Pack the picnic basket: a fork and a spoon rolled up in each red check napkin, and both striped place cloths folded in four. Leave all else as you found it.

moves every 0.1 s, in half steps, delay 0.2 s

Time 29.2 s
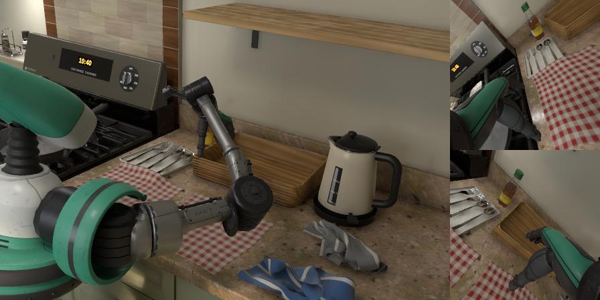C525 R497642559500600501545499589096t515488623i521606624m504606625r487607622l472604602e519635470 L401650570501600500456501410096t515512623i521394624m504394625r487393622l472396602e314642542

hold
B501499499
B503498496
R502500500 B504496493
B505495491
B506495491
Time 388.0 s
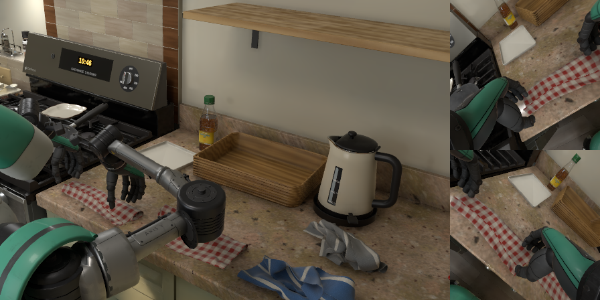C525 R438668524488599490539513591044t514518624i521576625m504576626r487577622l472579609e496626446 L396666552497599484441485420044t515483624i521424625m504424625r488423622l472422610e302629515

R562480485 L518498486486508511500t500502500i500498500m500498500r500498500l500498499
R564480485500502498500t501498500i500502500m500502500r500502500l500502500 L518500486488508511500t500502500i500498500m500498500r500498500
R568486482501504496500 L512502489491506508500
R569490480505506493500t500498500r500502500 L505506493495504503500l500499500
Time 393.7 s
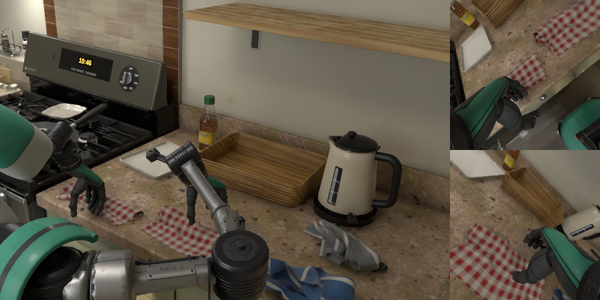C525 R494665508500600500551500586069t515505625i521589625m504589626r487589622l472591609e513629408 L417674519485595473437470428051t515486624i521420625m504420625r487420621l472417609e323628527

L503476495
L499470506
L497470517
L496470531
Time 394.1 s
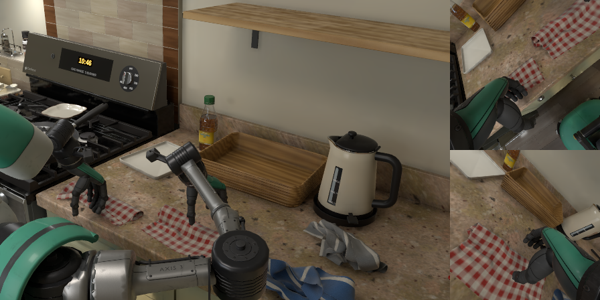C525 R494665508500600500551500586069t515505625i521589625m504589626r487589622l472591609e513629408 L419671518485595473437470428051t515486624i521420625m504420625r487420621l472417609e325627527

L496470542
L496470548e495486497
L495472546
L495478536
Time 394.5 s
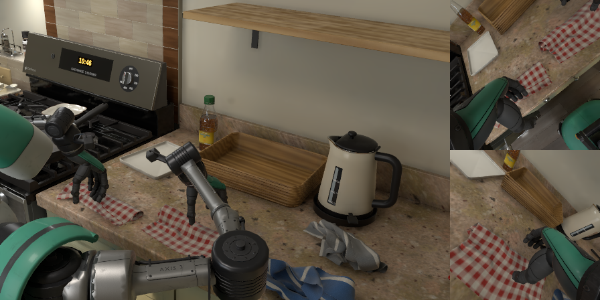C525 R494665508500600500551500586069t515505625i521589625m504589626r487589622l472591609e513629408 L418665523485595473437470428051t515486624i521420625m504420625r487420621l472417609e325625527

L497488523
L498494511
hold
L500498500
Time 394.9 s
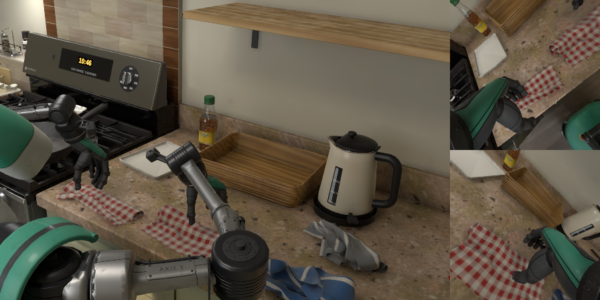C525 R494665508500600500551500586069t515505625i521589625m504589626r487589622l472591609e513629408 L417660531485595472437470428051t515486624i521420625m504420625r487420621l472417609e324624527

hold
L498500500500498500500
L496500503500494500500
L493500506500490500500
L486502509502480500500
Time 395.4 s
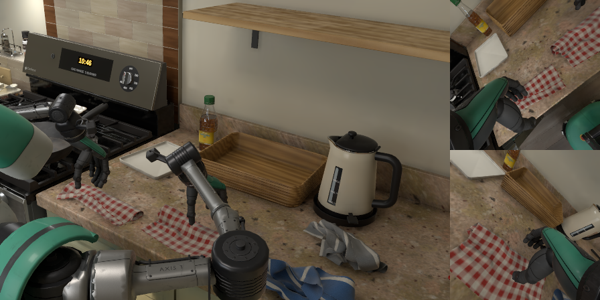C525 R494665508500600500551500586069t515505625i521589625m504589626r487589622l472591609e513629408 L417660532486595472438470428051t515486624i521420625m504420625r487420621l472417609e324624527

L480504512502472498500
L478504513502468498500
L477504515502466498500
L477504515504466497500
